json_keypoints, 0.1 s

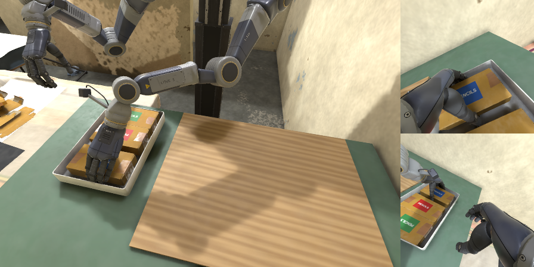R 401 -423 189, 0 26 -97, 100 0 0, 69, tips 15 5 124, 21 89 126, 4 89 125, -12 90 121, -27 90 109. L 588 -223 40, 1 -28 -96, -100 1 -1, 96, tips 15 11 123, 21 -104 124, 4 -104 126, -13 -104 122, -28 -102 104. Base. Camera 868 125 547, -67 -12 -74, -20 98 3
{"right": {"points": [400.5, -454.3, 305.3, 356.2, -423.2, 189.3, 445.2, -423.3, 189.5], "thumb": [14.8, 4.9, 124.4], "index": [21.0, 88.8, 125.6], "middle": [3.6, 89.0, 125.4], "ring": [-12.5, 89.8, 121.4], "little": [-27.3, 90.4, 108.8]}, "left": {"points": [586.9, -190.0, 155.3, 529.6, -222.3, 39.3, 645.6, -223.9, 40.5], "thumb": [14.5, 10.6, 123.4], "index": [21.0, -104.0, 124.4], "middle": [3.6, -104.3, 126.0], "ring": [-12.6, -104.3, 121.8], "little": [-28.3, -101.8, 103.7]}, "base": [0.0, 0.0, 0.000]}

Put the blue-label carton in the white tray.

{"right": {"points": [400.6, -454.2, 305.3, 356.1, -423.1, 189.3, 445.5, -423.2, 189.4], "index": [21.0, 88.5, 125.5], "middle": [3.7, 88.8, 125.4], "ring": [-12.4, 89.4, 121.4], "little": [-27.9, 90.6, 108.9]}, "left": {"points": [587.8, -190.2, 166.3, 530.6, -222.4, 50.4, 646.2, -224.0, 51.5], "thumb": [14.6, 10.1, 123.1], "middle": [3.6, -105.3, 125.0], "ring": [-12.5, -104.5, 121.8], "little": [-28.5, -102.8, 103.6]}, "base": [0.0, 0.2, 0.000]}
